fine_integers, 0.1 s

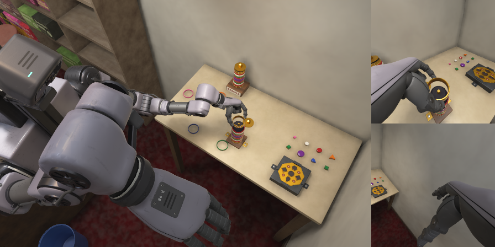R 602 -143 764, 0 0 -100, 100 0 0, 96, tips 15 -12 123, 26 105 124, 5 106 125, -16 106 122, -40 102 103. L 589 423 177, 39 -30 -87, -56 -83 4, 37, tips 16 -9 124, 23 -77 125, 5 -45 63, -12 -42 56, -28 -40 51. Base. Camera 674 -231 1222, -25 46 -85, 94 34 -9
60247,-14309,76416,22214,22214,-2,9600,1500,-1203,12307,2592,10541,12444,500,10632,12533,-1610,10617,12175,-3972,10201,10319,58946,42260,17723,27491,-8209,7011,3748,1568,-882,12439,2324,-7741,12530,500,-4518,6273,-1174,-4250,5601,-2774,-4011,5056,0,0,0

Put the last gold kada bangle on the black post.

60250,-14314,76420,22218,22210,-1,9600,1499,-1201,12307,2591,10539,12445,500,10631,12533,-1610,10615,12175,-3972,10200,10320,59073,42076,16923,27491,-8198,7012,2221,1757,-2162,12348,2219,-6586,12337,500,-4527,6275,-1163,-4254,5593,-2751,-4019,5049,4,-15,0
